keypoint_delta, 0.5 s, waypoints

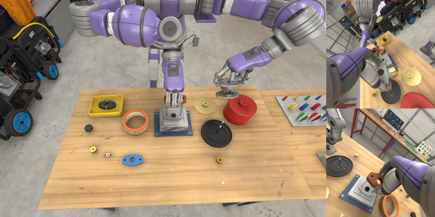R 48 444 369, 0 100 0, 6 0 -100, 38, tips 15 19 124, 21 72 125, 4 72 125, -13 67 122. L 239 387 399, 0 100 0, 100 0 4, 76, tips 15 -3 125, 23 -95 127, 6 -93 126, -10 -43 56. Base. Camera 631, 1 81 59, 100 -1 0

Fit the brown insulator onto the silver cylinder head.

R500546499501500487499501517t500517497i499490498m500494498r500498499 L500499500485500500514500501t500482500i500501500m500514499r500500500 B500500500
